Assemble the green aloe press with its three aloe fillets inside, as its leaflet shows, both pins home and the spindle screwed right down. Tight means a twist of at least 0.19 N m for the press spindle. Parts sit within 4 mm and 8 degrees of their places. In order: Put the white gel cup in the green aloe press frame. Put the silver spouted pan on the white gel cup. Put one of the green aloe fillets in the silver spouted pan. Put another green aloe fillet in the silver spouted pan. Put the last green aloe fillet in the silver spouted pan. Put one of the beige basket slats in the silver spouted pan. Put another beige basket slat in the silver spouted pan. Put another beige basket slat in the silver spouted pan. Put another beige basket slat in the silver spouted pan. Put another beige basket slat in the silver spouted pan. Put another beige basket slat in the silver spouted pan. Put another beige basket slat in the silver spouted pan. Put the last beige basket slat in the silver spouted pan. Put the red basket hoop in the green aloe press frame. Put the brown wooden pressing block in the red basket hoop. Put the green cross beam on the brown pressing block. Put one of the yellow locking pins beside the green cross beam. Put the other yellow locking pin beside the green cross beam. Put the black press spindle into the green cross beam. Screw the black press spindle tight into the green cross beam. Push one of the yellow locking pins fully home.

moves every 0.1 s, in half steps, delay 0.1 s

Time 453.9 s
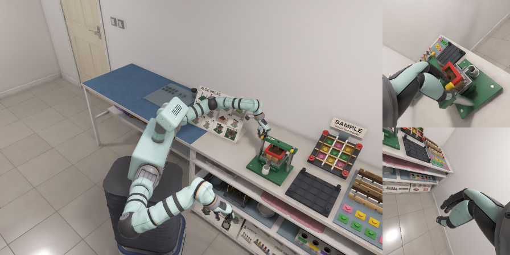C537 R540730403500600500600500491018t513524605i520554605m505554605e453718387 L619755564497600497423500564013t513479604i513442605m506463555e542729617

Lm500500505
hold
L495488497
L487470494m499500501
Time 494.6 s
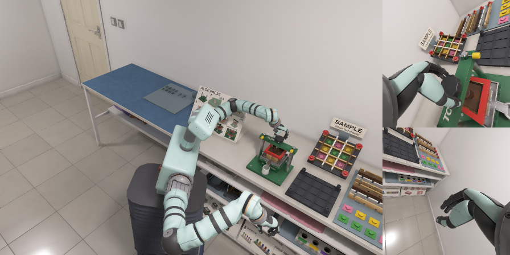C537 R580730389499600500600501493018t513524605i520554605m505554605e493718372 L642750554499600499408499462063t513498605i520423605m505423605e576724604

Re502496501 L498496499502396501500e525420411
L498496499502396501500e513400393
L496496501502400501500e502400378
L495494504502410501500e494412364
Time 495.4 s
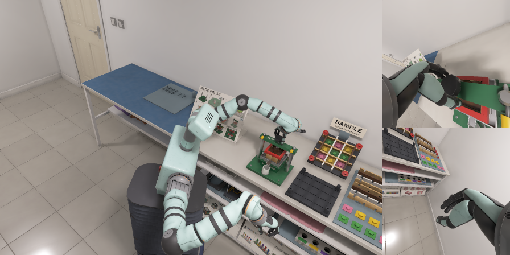C537 R580730389500600500600500493018t513524605i520554605m505554605e493718372 L642749554501600500516500401063t513498605i520423605m505423606e578693563

L499500504500500500500
hold
hold
Lt500497500i500502500m500503500
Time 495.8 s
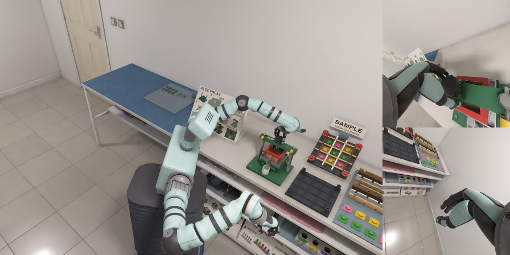C537 R580730389500600500600500493018t513524605i520554605m505554605e493718372 L642749554501600500518500402063t513498605i520423605m505423606e578693562

Lt500492500i500508500m500508500
Lt500488500i500511500m500512500
Lt500493500i500507500m501508500
L497496503t500494500i500502500m500503499
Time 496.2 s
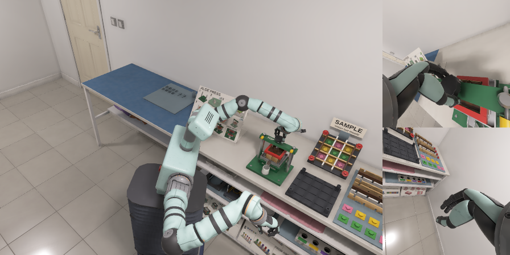C537 R580730389500600500600500493018t513524605i520554605m505554605e493718372 L642749554501600500517500402049t513492605i520430606m505430606e578693562

Lt501484498i499506499m500506498
Lt502473494i499511498m500511496
Lt502472494i499512499m500512497
L497498503500508500500t502471493i499515498m500516497
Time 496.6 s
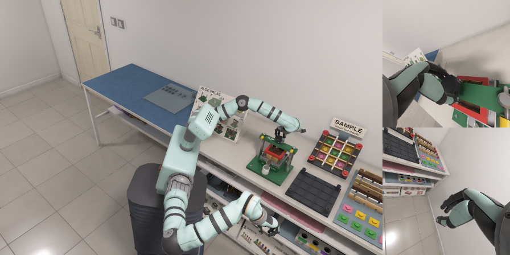C537 R580730389499600500600501493018t513524605i520554605m505554605e493718372 L642749554500600500517500402044t513488604i520432605m505431605e578693562

L497498503500544500500i499516498
L497498503500582500500m500516496e481496583
L497498503500602500500
L499498502500606500500
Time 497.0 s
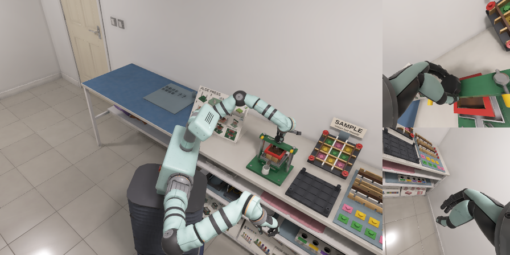C537 R580730389500600500600500493018t513524605i520554605m505554605e493718372 L642749554500600500475500403044t513488605i521432605m505432605e576691571

L499498502499606498500
L497498503499606498500
L497498503500606500500
L497500503500604500500t501472493i498514498m500514497
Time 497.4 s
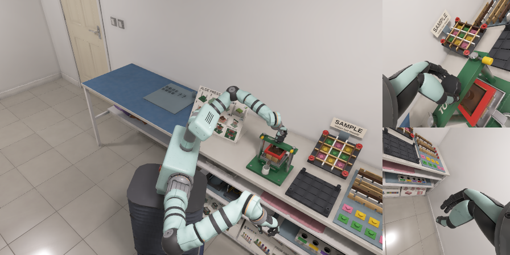C537 R580730389500600500600500493018t513524605i520554605m505554605e493718372 L642749554501600500413501451044t513489605i521433605m505432605e570698595

L497500503498604501500
L497500503498606501500
L499500502500606500500
L499500502500606500500t501474494i498514498
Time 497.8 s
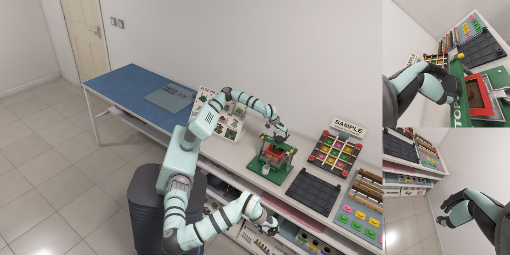C537 R580730389500600500600500493018t513524605i520554605m505554605e493718372 L642749554500600501404500528044t513488605i520432606m505432605e564708610

L499500502498606501500e518530499
L499500502498604501500i498513498m500513497
L498500501498606501500
Re502498501 L500498500498604501500e567546446
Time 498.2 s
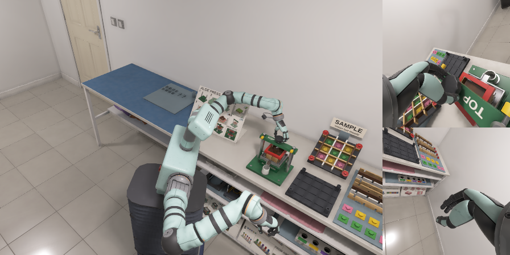C537 R580730389500600500600500493018t513524605i520554605m505554605e493718372 L642749555501600501453500588044t514488605i520432605m505432605e567714610

L500498500498586501500e562550443
Re499494502 L498498499500568500500
L495496497501560502500e561564427
L496498499501548502500e556570424
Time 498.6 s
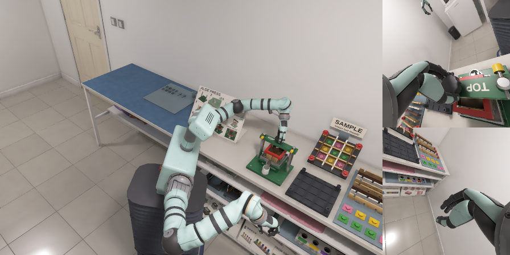C537 R580730389500600500600500493018t513524605i520554605m505554605e493718372 L642749554501600500513500599044t514488605i520432605m505432606e579723600

L498504501501524502500
L498500499
hold
hold
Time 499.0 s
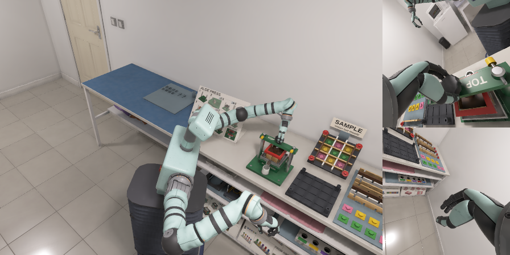C537 R580730389500600500600500493018t513524605i520554605m505554605e493718372 L642749555501600499528500596044t514488605i520432605m505432606e585732591

Lt499484497i499508499m501508498
Lt500497500i500501500m500501500
L496498501t500501500i500499500m500499500
Lt500501500i500498500m500498500
Lt500501500i500498500m500498500
Lt500502500i500497500m500497500
Lt500508500i500493500m500493500
Lt499508500i500493500m500493500
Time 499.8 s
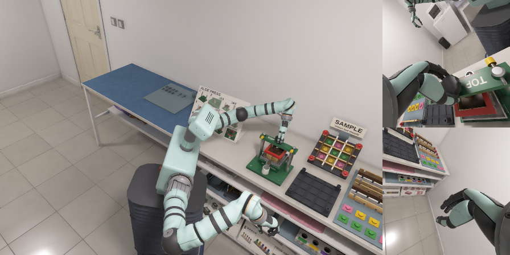C537 R580730389500600500600500493018t513524605i520554605m505554605e493718372 L642750555500600500529500596050t514492605i520429605m504429606e585732591

Lt499505500i500496500m501496500
hold
L496498501500484500500
L496498501500442500500e477532547
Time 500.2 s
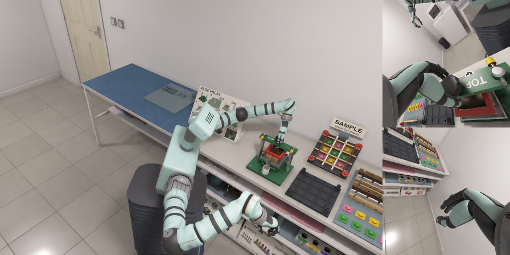C537 R580730389500600500600500493018t513524605i520554605m505554605e493718372 L642750554500600500529500596063t513498605i520423606m505423606e585732591

L497496503498408501500
L497496505498396499500
L497496503498396499500
L498496499498396499500
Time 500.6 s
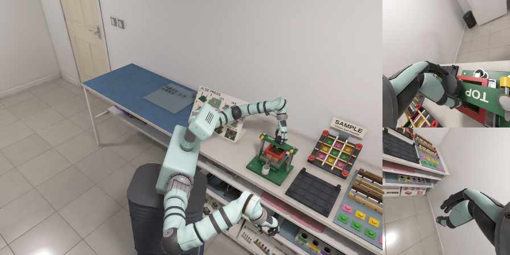C537 R580730390500600500600500493018t513524605i520554605m505554605e493718372 L642750555500600500470500595063t513498605i520423606m506424606e578737604

L499498498498394499500
L498496499498394499500
L498496499498396499500
L498496499498396499500
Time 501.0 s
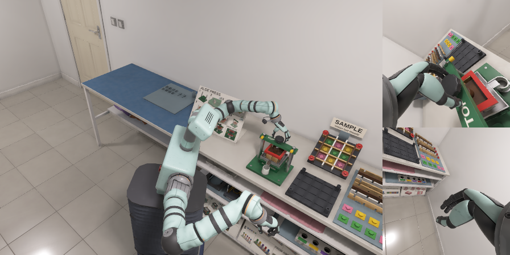C537 R580730389499600500600501493018t513524605i520554605m505554605e493718372 L642750555500600500411500545063t513498605i520423606m506424606e570732612

L498496501498394501500
L498496501500394500500
L498496501500396500500
L498496499500396500500
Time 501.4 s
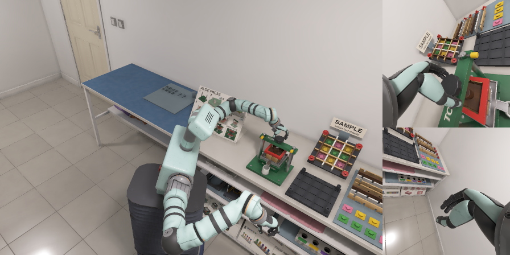C537 R580730389499600500600500493018t513524605i520554605m505554605e493718372 L642750555500600499406500467063t513498605i520423606m506424606e575724606

Re501496502 L498496499502396501500e533432415
L498496499503396503500e521410397
L496496499501398502500e507400385
L496496501501408502500e496406370
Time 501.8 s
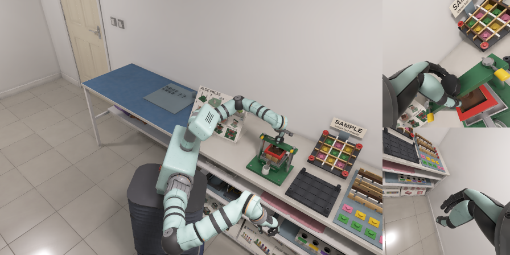C537 R580730389499600500600501493018t513524605i520554605m505554605e493718372 L642751554500600499457499410063t513498605i520423606m506424606e580709588

L497492503502418499500
L499486504501442498500
L499490504501476498500
hold
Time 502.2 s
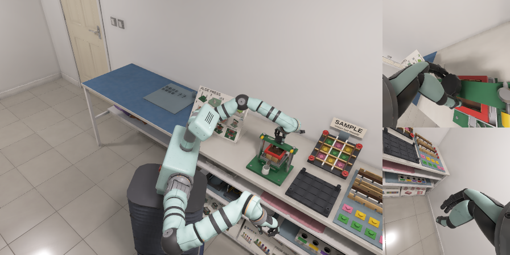C537 R580730389500600500600500493018t513524605i520554605m505554605e493718372 L642750554500600499515499401063t513498605i520423606m506424606e578693563

L497498505500500500500
hold
Lt499501500i500499500
Lt499495500i500505500m500506500
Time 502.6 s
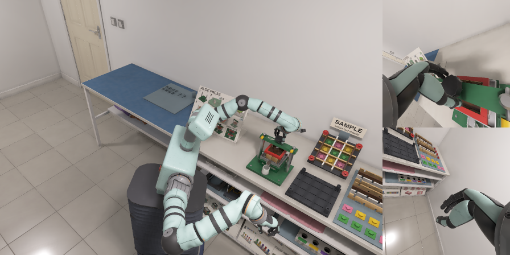C537 R580730390500600500600500493018t513524605i520554605m505554605e493718372 L642749555501600500518499402063t513498605i520423606m506424606e578693562

Lt500489500i500511500m500512500
Li500511500m500512500
Lt500491500i500505500m500505500
Lt500497500m500503499
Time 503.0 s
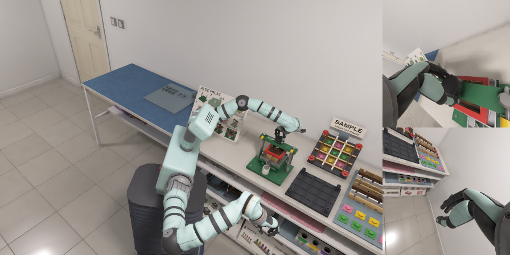C537 R580730389500600500600500493018t513524605i520554605m505554605e493718372 L642749554501600500518500402047t513491605i520431606m506432606e578693562

Lt501486498i499506499m500508498
Lt502475495i499512498m499513496
Lt502473494i499513498m499514496
L497498503500528500500t502471493i499516497m499517495
L497498503500570500500e484494572
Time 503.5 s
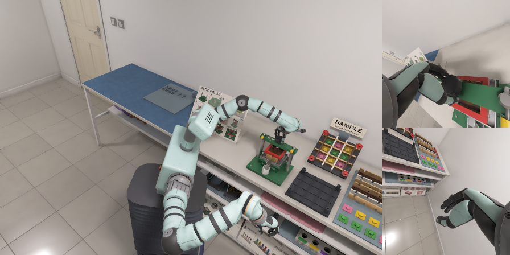C537 R580730389500600500600500493018t513524605i520554605m505554605e493718372 L642750554501600500515500401044t513489605i520432605m505433605e578693562

L497498503500596500500
L499498502499604498500
L499500502499606498500
L498500501500606500500
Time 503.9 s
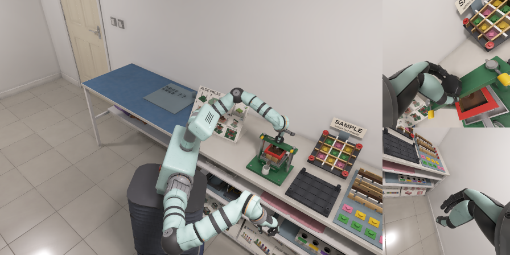C537 R580730390500600500600500493018t513524605i520554605m505554605e493718372 L642750555501600500446500416044t513489605i520433605m504433605e574693581

L498500501500606500500
L498500501500606500500t502473494m501515496
L498500501500604500500
L496500501498604501500t502474494i498514498
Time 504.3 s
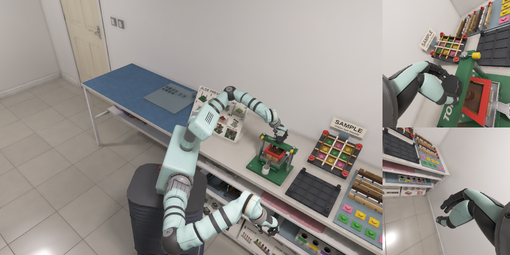C537 R580730390500600500600500493018t513524605i520554605m505554605e493718372 L642750554501600501402501481043t513489605i520433605m504433605e567702603

L496500501498606501500
L496500501498606501500t502475495e496530520
L496500501498604501500m500514497
L498500501500604500500
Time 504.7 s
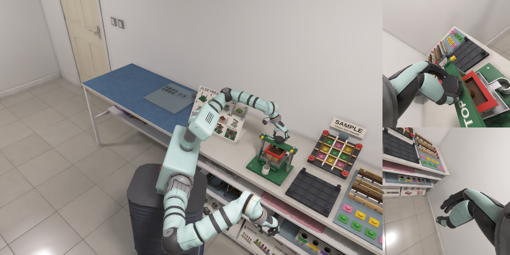C537 R580730389500600500600500493018t513524605i520554605m505554605e493718372 L642750555501600501418500557044t513489605i520433605m505433605e563710612

L498500501500606500500
L498500501499606502500
Re502494501 L498500501499594502500e567546444
L496500499500574500500e562552443
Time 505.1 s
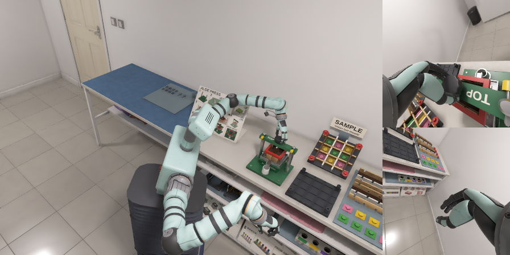C537 R580730389500600500600500493018t513524605i520554605m505554605e493718372 L642750554501600500483500598044t514489605i520433605m505433606e572717606

L496498499501562502500t500476495i499514498e559564434
L496498501501554502500e561572421
L497502503501532502500
hold
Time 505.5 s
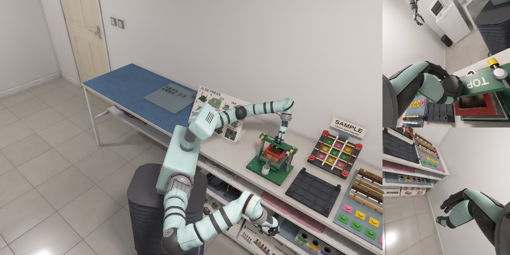C537 R580730389500600500600500493018t513524605i520554605m505554605e493718372 L642750554501600499527501596043t513489605i520433605m505434606e584730594

L494500502502502501500t499477495i499513498m501513496
hold
Lt500482497i499510499m501510498e507508488
L496500501501500504500t501494500i499503500m500504500
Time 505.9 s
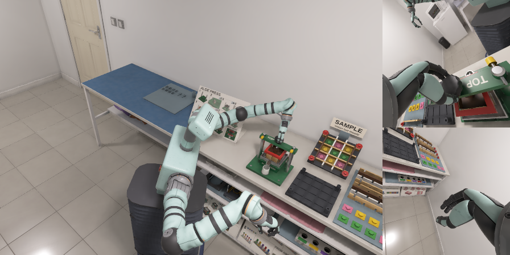C537 R580730389500600500600500493018t513524605i520554605m505554605e493718372 L642750554501600500529500596044t511489605i520433605m506433605e585731591

L498502501501492504500t501500500i500499500m499500500e507512489
L498502501501456504500t501501500i500499500m499499500
L499502502501416502500t501501500i500498500m499498500
L497498505500398500500t501501500i500497500m500498500
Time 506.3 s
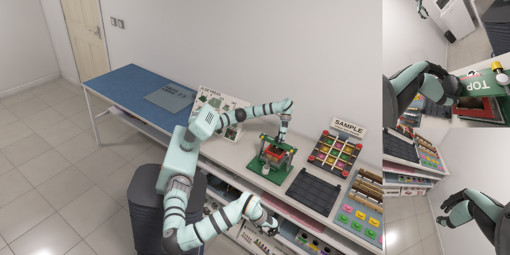C537 R580730389499600500600501493018t513524605i520554605m505554605e493718372 L642750554499600501506499600048t511492605i520431605m505432606e584735593

L495496504499394498500t501505500i500494500m500494500
L496496499498394499500t501507500i499490500m501490500e458502553
L498498499498394499500i500493500m501492499
L498498499498396499500t500503500i500498500m500497499
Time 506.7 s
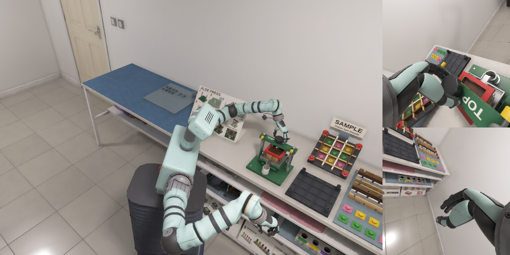C537 R580730390500600500600500493018t513524605i520554605m505554605e493718372 L642750555499600500432499574061t512497605i520423606m505424606e574737609

L498498499499396498500
L498496501499394498500t500499500m500501500
L498496499499394498500
L498496499500396500500
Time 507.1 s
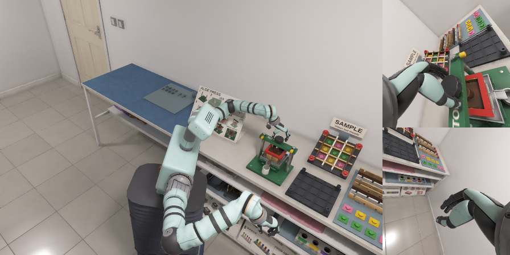C537 R580730389499600500600501493018t513524605i520554605m505554605e493717372 L642750555500600499400500502063t512499605i520423606m505423605e572730611

L498496499500396500500
L498496501500394500500
L498498499502396499500
Re502498501 L497498497502396501500e521410406
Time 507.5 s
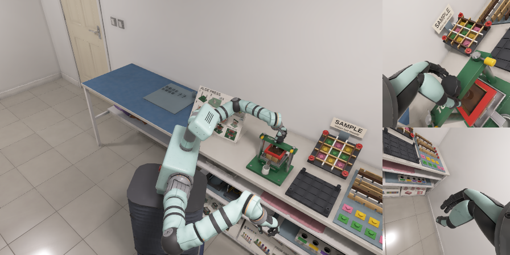C537 R580730389499600500600501493018t513524605i520554605m505554605e493717372 L642750555500600498428499430062t512498605i520423606m505423605e578720600

L496498499501396502500e510394388
L496494501502406501500e496400376
L497492503502418501500e494422364
L497486505501434498500e494450376
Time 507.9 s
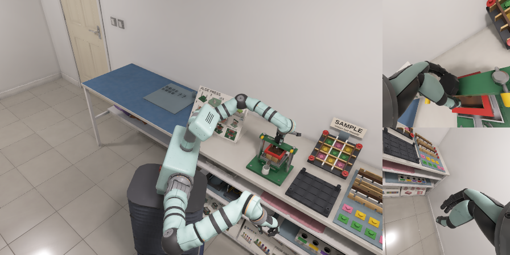C537 R580730389500600500600500493018t513524605i520554605m505554605e493718372 L642752554499600500494500400062t512498605i520423606m505423605e580700577

L499488504501464496500e499484429
Le503502476
hold
hold
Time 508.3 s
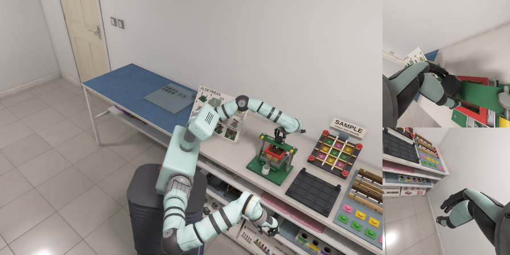C537 R580730389500600500600500493018t513524605i520554605m505554605e493718372 L642750554501600500518500402062t512498605i520423606m505423605e578693561

L496498501500500500500
Lm500501500
Lt500494500i500505500m500507500
Lt500489500i500511500m500512500
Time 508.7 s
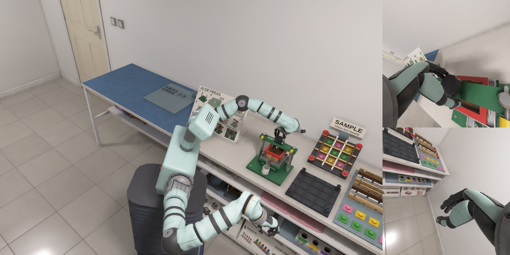C537 R580730389500600500600500493018t513524605i520554605m505554605e493718372 L642750554501600500518500402062t512498605i520423606m505424605e578693561

Lt500489500m500511500
Lt500496500i500505500m500501500
Lt501494500i499500500m500503499
Lt501482498i499505500m500508498
Lt502473495i499510499m500513497
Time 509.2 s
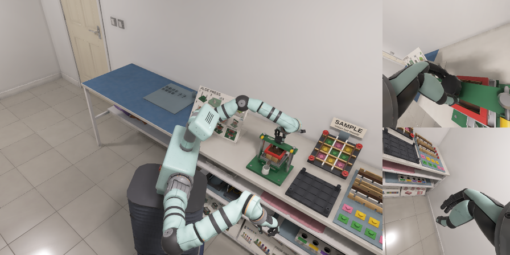C537 R580730389500600500600500493018t513524605i520554605m505554605e493718372 L642750554501600500517500402046t513489605i520431606m505431605e578693561

Li499511499
L497498505500532500500t502472493i499515498m500518496e498500534
L497498505501574502500i499516497
L497498505500598500500t502472492
L499498502500606500500i498514497e477516609
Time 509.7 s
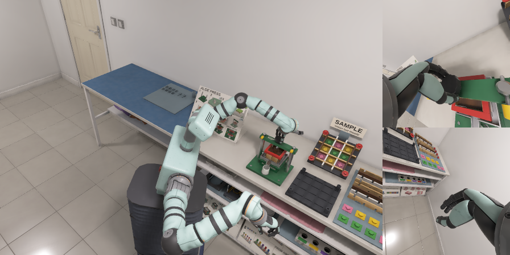C537 R580730389500600500600500493018t513524605i520554605m505554605e493718372 L642750554500600501491501400044t513488605i520432606m505432605e576692569

L499498502500606500500
L499498502500606500500
L498498501500606500500
L497498503498604501500t501472493i499512498m500515496
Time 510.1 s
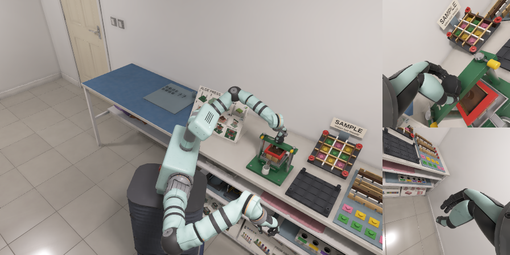C537 R580730389500600500600500493018t513524605i520554605m505554605e493717372 L642750554500600501422501438044t513489604i520433605m505433605e571697593

L497500503498604501500t500473494
L499500502500606500500t500474494i499511498m500514496
L497498503500606500500t500475495i499511499
L497500503498606501500t500476495m500513497
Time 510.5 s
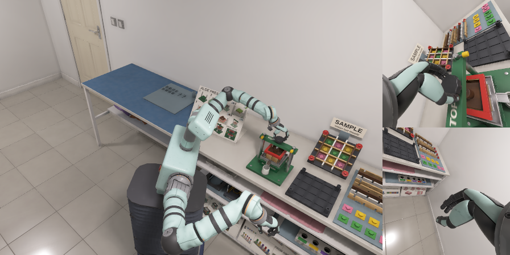C537 R580730389500600500600500493018t513524605i520554605m505554605e493717372 L642750554500600501401500512044t513489604i520433605m505433605e565707609

L499500502498606501500
L499500502500606500500i499510499e533526484
L500500500501606502500i499511499
L500498500499604502500t500475495e567542452
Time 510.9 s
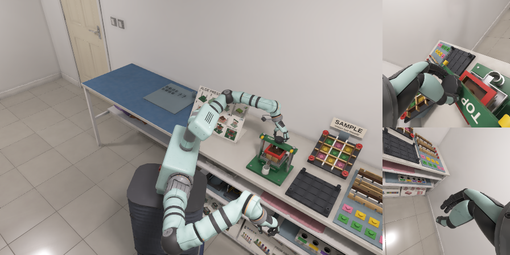C537 R580730389500600500600500493018t513524605i520554605m505554605e493718372 L642750555502600502440500580044t513489604i521432605m505433605e566713611

L500498500499594502500e566554442
L498498499501578502500e564554436
L495496497501568502500e561560427
L496500499501552502500e553562427
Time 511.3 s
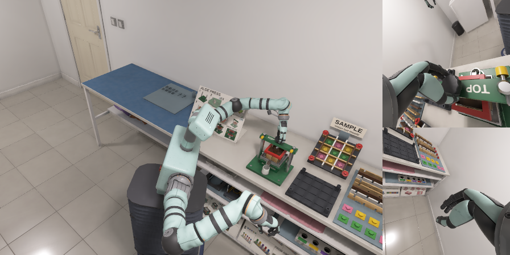C537 R580730390500600500600500493018t513524605i520554605m505554605e493718372 L642750555502600501505499600044t513489605i521432606m505432606e579723600

L498502501501526502500
hold
Lt500479496i498510499m500513497
Lt500484497i498507499m500510497
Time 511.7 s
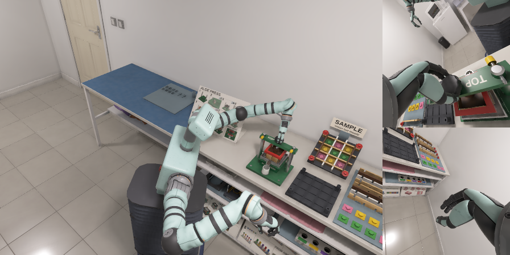C537 R580730389500600500600500493018t513524605i520554605m505554605e493718372 L642750555501600500529500596044t513488605i521432606m505432606e585731592

L498500501500500500500t500481496i498509498m500512497
Lt500483497i499508499m500510498
Lt500493500i500503500m500504500e505508490
L496498501501496502500t500500501i500499500m500499500
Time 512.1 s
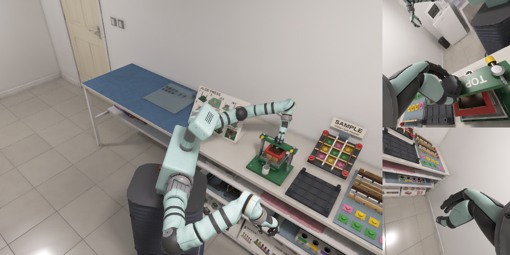C537 R580730389500600500600500493018t513524605i520554605m505554605e493718372 L642750555501600500529500596044t512489604i521432605m505433605e585731591

L496500501501460502500t500501500i500498500m500498500
L496500501501418502500t500501500i500498500m500498500e466534567
L497496503498400501500t501501499i500497500m500497500
L497494503498396499500t501504500i500495500m500495500
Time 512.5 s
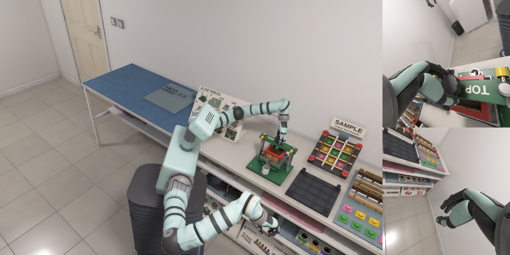C537 R580730389499600500600501493018t513524605i520554605m505554605e493718372 L642751554499600501488498599049t512492605i521430605m505430606e581735599

L496494501499396496500t501508500i500492500m500492500
L498496499499396498500t500506500i499495500m500494500
L498498499498396499500t500503500m500497500
L498498499499396498500
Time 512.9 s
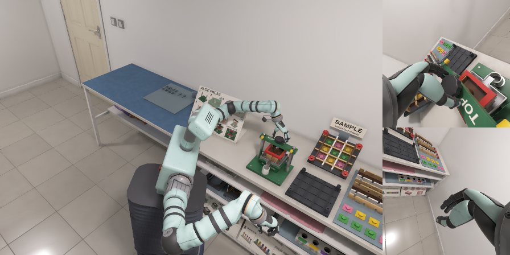C537 R580730390500600500600500493018t513524605i520554605m505554605e493718372 L642751555499600501421498561063t512498605i520423605m505423606e572733611

L498496501499396498500
L498494501499400498500
L498494501499436498500
L498496501499476498500
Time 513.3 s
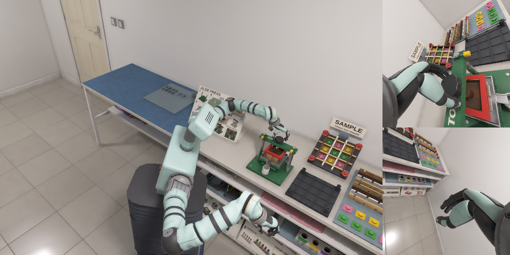C537 R580730389499600500600501493018t513524605i520554605m505554605e493718372 L642750554500600500400500492063t512499605i520423605m505423606e572726610

hold
hold
hold
hold
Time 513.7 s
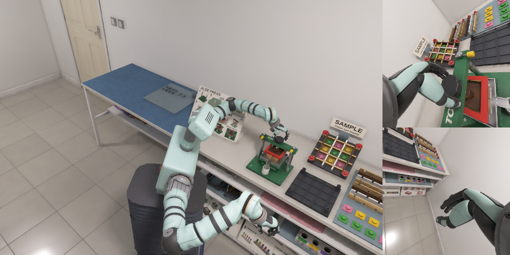C537 R580730390500600500600500493018t513524605i520554605m505554605e493718372 L642750555500600500401500487063t512498605i520423605m505423606e573725609

Lt500496500i500505500m500505500
Lt500490500i500510500m500510500
Lt500489500i500512500m500512500
Lt500498500i501500500m500501500
Lt501495500i500502500m500502499
